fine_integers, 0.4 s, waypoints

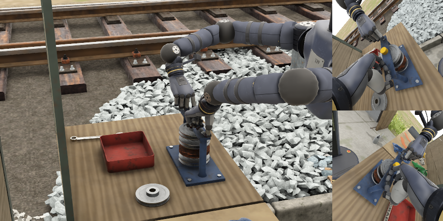R 533 -104 167, 0 0 -100, -34 94 0, 4, tips 16 33 107, 22 59 109, 6 45 63, -10 41 57, -22 41 51. L 499 81 167, 0 0 -100, -35 94 0, 5, tips 18 -32 106, 18 -60 108, 6 -45 63, -10 -42 57, -22 -42 51. Base. Camera 715 1505 929, -6 -90 -42, -100 7 -1
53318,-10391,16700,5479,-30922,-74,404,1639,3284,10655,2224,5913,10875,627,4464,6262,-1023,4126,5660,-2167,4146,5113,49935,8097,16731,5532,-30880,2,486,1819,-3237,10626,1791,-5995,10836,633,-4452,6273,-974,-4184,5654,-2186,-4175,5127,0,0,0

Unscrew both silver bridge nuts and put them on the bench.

53196,-10306,16586,11737,-29138,24,0,2035,4382,10056,2104,4653,10110,627,4468,6247,-1011,4317,5571,-2096,4067,5159,49811,8244,16518,11702,-29132,-88,0,1815,-4310,10096,2003,-4697,10107,634,-4456,6258,-1075,-4272,5565,-2120,-4098,5175,0,0,1
